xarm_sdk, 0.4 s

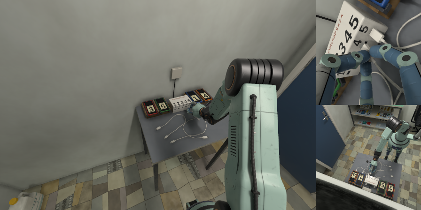R 561 -243 75, 82 -4 -57, -57 2 -82, 7, tips 0 -7 144, 13 3 146, -14 3 146. Base. Camera 49 184 713, 68 -23 -70, -32 -95 0
arm.set_servo_cartesian([561.2, -243.3, 75.1, -124.8, -0.5, -92.8])
arm.set_gripper_position(42)
arm.move_thumb(0.0, -6.5, 143.9)
arm.move_index(13.3, 3.0, 146.0)
arm.move_middle(-14.0, 3.3, 146.2)
base.move(0.0, 0.0, 0.0)

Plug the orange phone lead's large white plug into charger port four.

arm.set_servo_cartesian([563.1, -242.8, 59.2, -123.5, -0.9, -90.4])
arm.set_gripper_position(0)
arm.move_thumb(0.0, -11.7, 146.6)
arm.move_index(10.3, 5.8, 146.9)
arm.move_middle(-9.8, 6.1, 147.1)
